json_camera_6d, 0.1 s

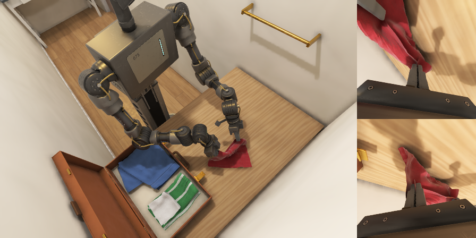R 227 200 1067, 58 62 53, 23 -75 62, 2. L 338 111 1095, 35 81 47, 29 -57 77, 2. Base. Camera 1927, -14 -48 -87
{"right": {"position": [0.227, 0.200, 1.067], "rotation": [-0.784, 0.237, 0.573, 0.229, -0.749, 0.622], "gripper": 0.002}, "left": {"position": [0.338, 0.111, 1.095], "rotation": [-0.893, 0.133, 0.430, 0.287, -0.567, 0.772], "gripper": 0.002}, "base": [0.000, 0.000, 0.000]}

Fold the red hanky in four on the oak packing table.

{"right": {"position": [0.219, 0.197, 1.084], "rotation": [-0.793, 0.208, 0.572, 0.240, -0.757, 0.608], "gripper": 0.000}, "left": {"position": [0.334, 0.107, 1.111], "rotation": [-0.885, 0.094, 0.456, 0.326, -0.576, 0.750], "gripper": 0.002}, "base": [0.000, 0.000, 0.000]}
